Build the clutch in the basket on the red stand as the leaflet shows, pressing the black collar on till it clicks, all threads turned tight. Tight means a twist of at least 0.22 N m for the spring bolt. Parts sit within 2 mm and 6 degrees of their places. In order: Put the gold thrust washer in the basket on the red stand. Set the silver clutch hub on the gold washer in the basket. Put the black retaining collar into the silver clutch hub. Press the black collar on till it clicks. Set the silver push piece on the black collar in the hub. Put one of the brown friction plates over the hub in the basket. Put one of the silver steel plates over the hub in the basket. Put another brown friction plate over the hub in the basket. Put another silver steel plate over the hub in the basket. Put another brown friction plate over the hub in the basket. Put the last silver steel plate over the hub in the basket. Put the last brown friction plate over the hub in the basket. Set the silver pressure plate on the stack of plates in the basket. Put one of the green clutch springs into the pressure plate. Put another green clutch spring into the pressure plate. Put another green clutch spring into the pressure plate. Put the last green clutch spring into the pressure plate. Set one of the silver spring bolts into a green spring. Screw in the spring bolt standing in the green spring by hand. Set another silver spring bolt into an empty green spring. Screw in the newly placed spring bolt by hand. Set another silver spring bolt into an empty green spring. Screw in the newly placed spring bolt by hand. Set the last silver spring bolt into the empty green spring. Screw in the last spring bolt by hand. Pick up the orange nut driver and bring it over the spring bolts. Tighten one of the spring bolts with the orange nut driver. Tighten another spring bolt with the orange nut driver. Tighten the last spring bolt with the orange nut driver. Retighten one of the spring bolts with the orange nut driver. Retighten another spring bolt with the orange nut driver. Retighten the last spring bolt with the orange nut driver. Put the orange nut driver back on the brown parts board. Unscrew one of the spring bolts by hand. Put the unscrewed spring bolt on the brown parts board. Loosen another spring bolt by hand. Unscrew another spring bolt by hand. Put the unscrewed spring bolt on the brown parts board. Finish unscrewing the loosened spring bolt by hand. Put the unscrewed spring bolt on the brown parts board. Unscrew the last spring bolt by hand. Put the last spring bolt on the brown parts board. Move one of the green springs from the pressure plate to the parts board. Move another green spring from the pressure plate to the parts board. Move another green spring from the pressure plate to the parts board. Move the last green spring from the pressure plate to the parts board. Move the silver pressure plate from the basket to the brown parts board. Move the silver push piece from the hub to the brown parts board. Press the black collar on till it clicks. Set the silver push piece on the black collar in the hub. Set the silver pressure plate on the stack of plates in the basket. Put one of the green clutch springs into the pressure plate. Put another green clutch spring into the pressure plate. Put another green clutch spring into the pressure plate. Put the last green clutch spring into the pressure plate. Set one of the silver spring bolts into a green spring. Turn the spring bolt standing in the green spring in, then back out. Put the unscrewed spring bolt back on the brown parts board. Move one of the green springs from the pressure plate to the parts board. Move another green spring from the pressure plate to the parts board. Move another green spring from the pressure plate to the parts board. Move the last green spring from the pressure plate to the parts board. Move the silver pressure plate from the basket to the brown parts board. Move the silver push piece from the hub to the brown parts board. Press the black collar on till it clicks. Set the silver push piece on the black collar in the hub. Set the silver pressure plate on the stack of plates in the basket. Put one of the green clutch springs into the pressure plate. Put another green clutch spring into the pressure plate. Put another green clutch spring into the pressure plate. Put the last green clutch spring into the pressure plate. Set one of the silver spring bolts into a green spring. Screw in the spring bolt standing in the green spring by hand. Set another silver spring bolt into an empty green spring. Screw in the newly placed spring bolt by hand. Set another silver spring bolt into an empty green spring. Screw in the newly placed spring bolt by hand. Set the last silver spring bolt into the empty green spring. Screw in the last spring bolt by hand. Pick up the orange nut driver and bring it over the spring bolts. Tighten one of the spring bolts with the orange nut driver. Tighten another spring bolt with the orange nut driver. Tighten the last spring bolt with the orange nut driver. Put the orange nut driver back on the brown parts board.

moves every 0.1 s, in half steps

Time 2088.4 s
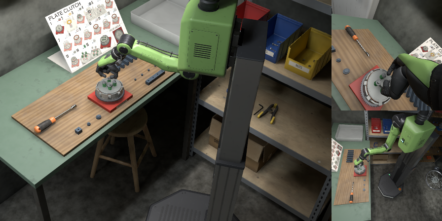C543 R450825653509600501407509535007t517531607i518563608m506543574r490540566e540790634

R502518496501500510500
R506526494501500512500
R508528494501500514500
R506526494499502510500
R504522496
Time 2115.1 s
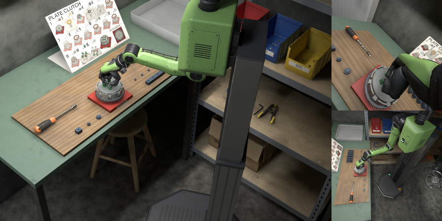C543 R451833652500600500407500536000t518535607i519555608m507544575r490541566e547790631

Rt498509496
Rt498510496i502491496
Rt498510496
Rt499510496
Rt500510496
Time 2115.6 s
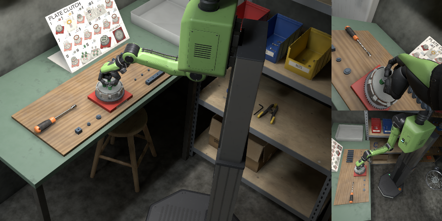C543 R451833652500600500407500536000t514536607i523554609m507544575r490541566e546790631

Rt496502499i502499499
Rt495499499i504502499
Rt495498499
Rt500497500i501504500
Rt505497500i496505500
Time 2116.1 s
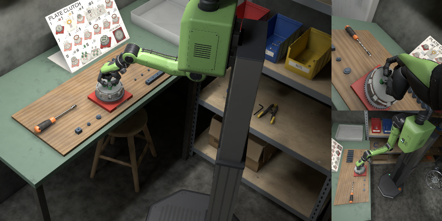C543 R451833652500600500407500536000t508535606i527556608m507544575r490541566e547790631

Rt510497500i492504500
Rt510498500i492503500
Rt506501500i495498500
Rt502505499i499493499
Rt500509497i501490497
